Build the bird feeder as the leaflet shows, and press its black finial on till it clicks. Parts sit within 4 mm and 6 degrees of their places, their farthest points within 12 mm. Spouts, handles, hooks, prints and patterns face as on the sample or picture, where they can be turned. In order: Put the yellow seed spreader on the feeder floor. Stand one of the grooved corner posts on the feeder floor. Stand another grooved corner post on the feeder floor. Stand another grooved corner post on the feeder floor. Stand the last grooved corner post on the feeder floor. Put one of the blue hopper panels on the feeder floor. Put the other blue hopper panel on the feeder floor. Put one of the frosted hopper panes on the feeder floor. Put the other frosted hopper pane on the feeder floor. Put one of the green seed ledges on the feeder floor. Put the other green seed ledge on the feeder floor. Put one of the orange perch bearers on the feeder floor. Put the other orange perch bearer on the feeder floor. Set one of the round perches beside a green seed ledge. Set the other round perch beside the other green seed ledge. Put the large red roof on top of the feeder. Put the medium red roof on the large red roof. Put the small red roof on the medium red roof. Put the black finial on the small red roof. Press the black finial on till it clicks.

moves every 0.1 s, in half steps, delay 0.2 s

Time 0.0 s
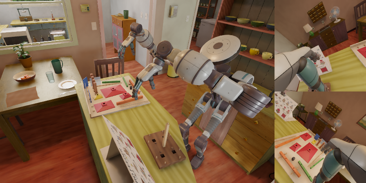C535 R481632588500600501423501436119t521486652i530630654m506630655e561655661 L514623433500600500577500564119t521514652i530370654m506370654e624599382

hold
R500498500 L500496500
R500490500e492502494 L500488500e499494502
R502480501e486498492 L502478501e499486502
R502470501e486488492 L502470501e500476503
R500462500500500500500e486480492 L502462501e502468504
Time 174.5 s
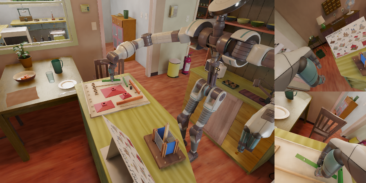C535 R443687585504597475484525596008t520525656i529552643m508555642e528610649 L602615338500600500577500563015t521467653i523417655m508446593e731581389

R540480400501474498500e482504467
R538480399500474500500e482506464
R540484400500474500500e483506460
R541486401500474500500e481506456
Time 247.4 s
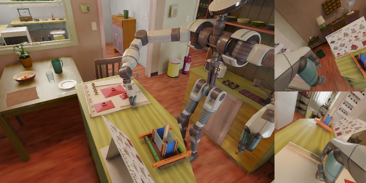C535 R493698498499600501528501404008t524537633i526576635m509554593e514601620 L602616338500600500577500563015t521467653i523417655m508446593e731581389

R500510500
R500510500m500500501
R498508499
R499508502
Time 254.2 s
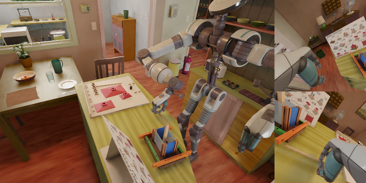C535 R543695469499600501404499471000t524547633i528569635m508551580e520632579 L602616338500600500577500563015t521467653i523417655m508446593e731581389

R500500500498500499500
R501498498496502499500
R502498497494504498500
R502500497494504498500
R502500494
R503498492497502498500
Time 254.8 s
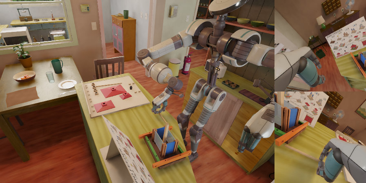C535 R543695468500600498404499473000t524547633i528569635m508551580e520633580 L602616338500600500577500563015t521467653i523417655m508446593e731581389

R506498489497502498500
R506500489
R504500488
R503500490
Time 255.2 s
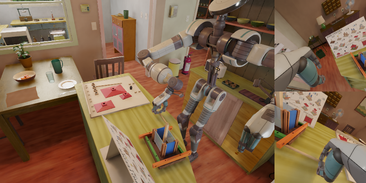C535 R545695466501600495403500474000t524547633i528569635m508551580e521634579 L602616338500600500577500563015t521467653i523417655m508446593e731581389

R504500491
R506500489
R504500488
R503500490
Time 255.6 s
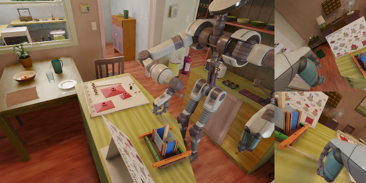C535 R545695464501600495403500474000t524547633i528569635m508551580e521634577 L602616338500600500577500563015t521467653i523417655m508446593e731581389

R504500491
R503500492
hold
hold
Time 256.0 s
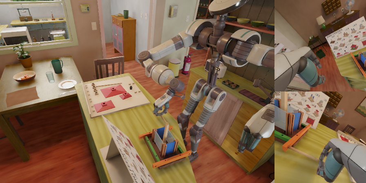C535 R546695462501600495403500474000t524547633i528569635m508551580e522635574 L602616338500600500577500563015t521467653i523417655m508446593e731581389

hold
R506500485e502496481
R512500467e505498464
R517500450e511502448
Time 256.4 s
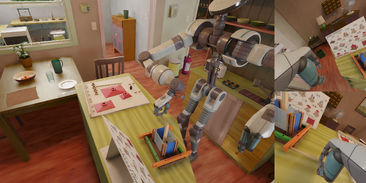C535 R547695459501600495403500474000t524547633i528569635m508551580e522635573 L602615338500600500577500563015t521467653i523417655m508446593e731581389

R522500444e516506442
R523498439e518506439
R523500439e520504440
R523500442e521504441
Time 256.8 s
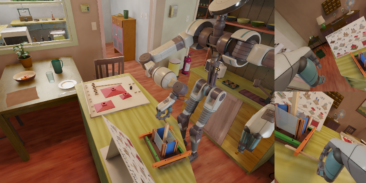C535 R551695449501600496403500474000t524547633i528569635m508551580e525636561 L602616337500600500577500563015t521467653i523417655m508446593e731581389

R522498444e523502445
R520500453e519504454
R515500464e515502466
R509502482e508502483
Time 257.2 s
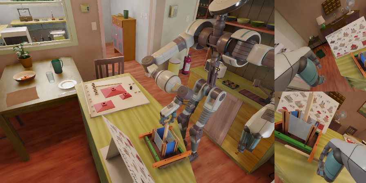C535 R555695437501600496403500474000t524547633i528569635m508551580e530636549 L602616338500600500577500563015t521467653i523417655m508446593e731581389

hold
hold
hold
Rt501504498i501495497
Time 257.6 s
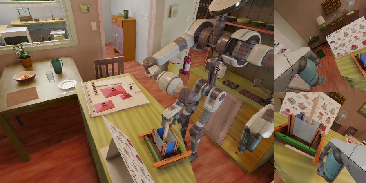C535 R556695434501600495403500474000t524547633i528569635m508551580e531636546 L602616338500600500577500563015t521467653i523417655m508446593e731581389

Rt500501499i500498499
Rt500499500i500501500
hold
Rt500499500i500501500
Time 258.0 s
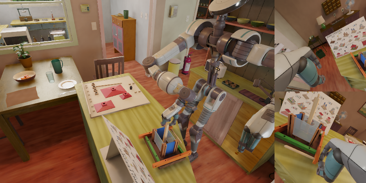C535 R556695434501600495403500474000t524546633i528570635m508551580e531636546 L602616337500600500577500563015t521467653i523417655m508446593e731581389

Rt500499500i500501500
Rt500497500i499503500
Rt500494500i499506500m500501504
Ri499506500m500502508
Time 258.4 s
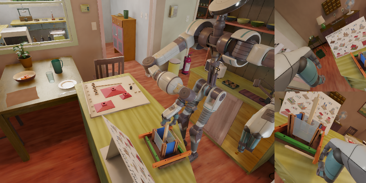C535 R556695434501600495403500474000t524544633i527572635m508551580e531636547 L602616338500600500577500563015t521467653i523417655m508446593e731581389

Rt500497500m501502509
Rm501501507
Rm500502505
Rm500502504
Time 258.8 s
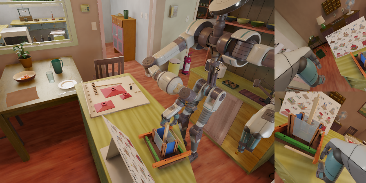C535 R556695434501600495403500474005t524540633i527577635m509553590e531636547 L602616338500600500577500563015t521467653i523417655m508446593e731581389

hold
R498498499
R498486499
R499472504
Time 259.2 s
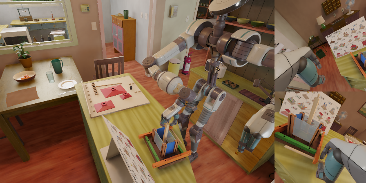C535 R556695434501600495403500474006t524540633i527577635m509554593e531636546 L602616338500600500577500563015t521467653i523417655m508446593e731581389

R492464524502496501500
R484462545504494501500e471474539
R474468565506490502500e464470555
R471474573506490502500e464472565
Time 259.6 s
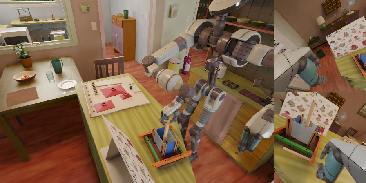C535 R554687441500600497404499471006t524540633i527577635m509554593e527633551 L602616337500600500577500563015t521467653i523417655m508446593e731581389

R479486562506492502500
R486488539504494501500
R492494517
R498498503
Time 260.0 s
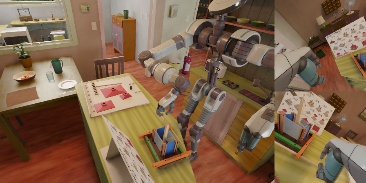C535 R550684452499600500406499466006t524540633i527577635m509554593e521628562 L602615338500600500577500563015t521467653i523417655m508446593e731581389

hold
hold
hold
Rt500496505i499506507m500500505
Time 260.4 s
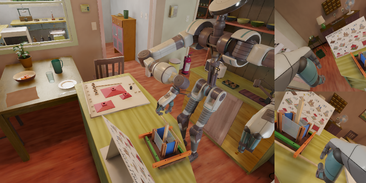C535 R549684453499600501406500466006t524540633i527577635m509554593e521628563 L602616337500600500577500563015t521467653i523417655m508446593e731581389

Rt501486515i499522517m499504525
Rt500466521i503540519m498530551
Rt497455514i506542510m499558553
Rt499467505i506525501m500569534
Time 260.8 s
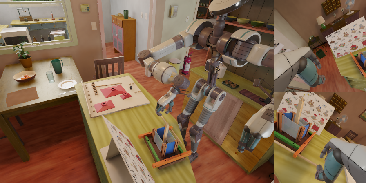C535 R549684453499600501406500466053t524516652i527610656m506568633e521628563 L602616338500600500577500563015t521467653i523417655m508446593e731581389

Rt498480498i505510499m503548511
Rt499491498i503505499m502524501
hold
hold
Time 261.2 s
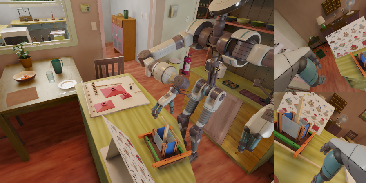C535 R549684453499600501406500466119t522488653i533627654m509628655e521628563 L602616338500600500577500563015t521467653i523417655m508446593e731581389

R500502500t500504501i500494501m500497500
R500504500t500508501i500490501m500493499
R500506500502498501500t500511501i500488500m500490499
R500506500t500511500i500490500m500489500
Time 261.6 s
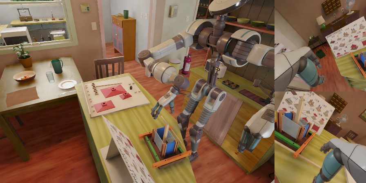C535 R549684453499600501406500465110t522493653i533621655m509625654e521628563 L602616338500600500577500563015t521467653i523417655m508446593e731581389

R498506499t500510500i500490500m500489500
R500506500t500510500i500490500m500489500
R500506500t500511500i500489500m500489500
R500506500502500501500t500511500i500489500m500489500
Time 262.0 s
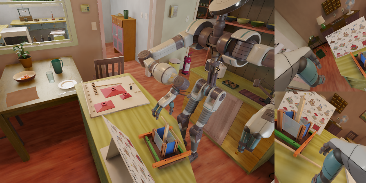C535 R549685453499600501406499465087t522504653i533610655m509613654e521629563 L602616338500600500577500563015t521467653i523417655m508446593e731581389

R500506500t500511500i500489500m500489500
R500506500t500510500i500489500m500489500
R500508500t500510500i500489500m500489500
R500508500t500509500i500489500m500489500
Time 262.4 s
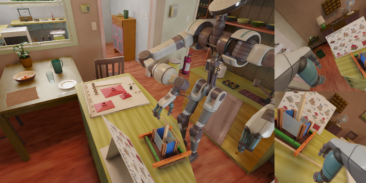C535 R549687453498600502406499465060t522517653i533596655m509599654e521629563 L602616338500600500577500563015t521467653i523417655m508446593e731581389

R500508500t500509500i500489500m500489500
R500508500t500509500i500489500m500489500
R500508500t500510500i500495500m500489500
R500506500t500510500i500495500m500495500
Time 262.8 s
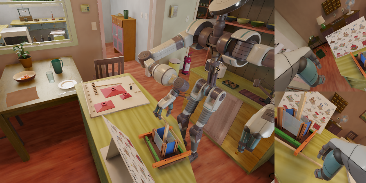C535 R549689453498600502406499465032t522530653i533580655m509584654e522630563 L602616338500600500577500563015t521467653i523417655m508446593e731581389

R500506500t500505500i500497500m500495500
R500506500t500504500e499496502
R502506501t500501500m500499500e499496502
R500506500t500507498i500496499m500497499
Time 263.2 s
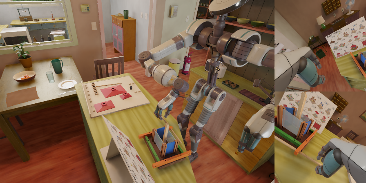C535 R549690453498600502406499465020t522536653i533577655m509578654e522630563 L602616338500600500577500563015t521467653i523417655m508446593e731581389

R500508500t499502500i500499500m500499500
R500506500t500503499i500498499m500498499
Rt500499501i500502501m500501501
Ri500502500
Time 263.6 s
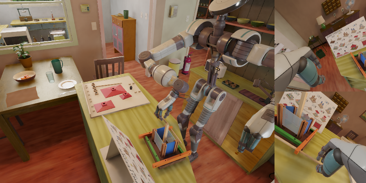C535 R549691453498600502406499465014t522540653i533575654m509576654e522631563 L602616338500600500577500563015t521467653i523417655m508446593e731581389

hold
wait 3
Rt500504500i500497501m500496500
Rt500506500i500496501m500494500
Ri500495500
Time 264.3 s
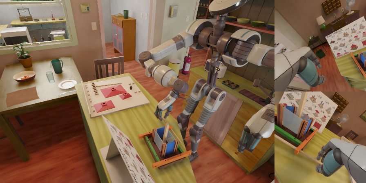C535 R549691453498600502406499465016t522540653i533577655m509576655e522631563 L602616338500600500577500563015t521467653i523417655m508446593e731581389

Rt500505499i500493499m500494499
Rt500500499i500493499m500499499
Rt500501499i500499499m500499499
Rt501510497i499497498m500496498
